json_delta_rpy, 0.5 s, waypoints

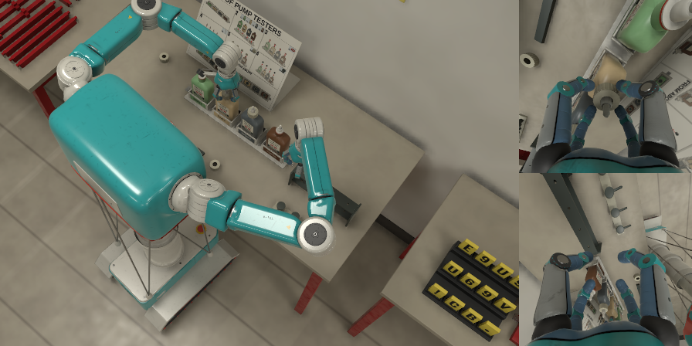R 356 -357 281, 1 1 -100, -49 87 0, 50, tips 0 -32 123, 32 0 123, 0 32 123, -32 0 123. L 433 35 163, 0 1 -100, 11 99 1, 44, tips 0 29 123, 29 0 123, 0 -29 123, -29 0 123. Base. Camera -311 -728 1796, 33 26 -91, 69 -72 4

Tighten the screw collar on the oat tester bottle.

{"right": {"thumb": {"thumb_x": 0.0, "thumb_y": -0.1, "thumb_z": -0.2}, "index": {"index_x": 0.1, "index_y": 0.0, "index_z": -0.1}, "middle": {"middle_x": 0.0, "middle_y": 0.4, "middle_z": 0.1}, "ring": {"ring_x": -1.0, "ring_y": 0.0, "ring_z": -0.1}}, "left": {"position": {"x": 0.1, "y": -0.1, "z": 0.1}, "rotation": {"roll": 0.0, "pitch": 0.0, "yaw": -0.3}, "grip": 0.25, "thumb": {"thumb_x": 0.0, "thumb_y": -8.3, "thumb_z": 0.0}, "index": {"index_x": -7.8, "index_y": 0.0, "index_z": 0.1}, "middle": {"middle_x": 0.0, "middle_y": 6.2, "middle_z": 0.0}, "ring": {"ring_x": 7.7, "ring_y": 0.0, "ring_z": 0.1}}}
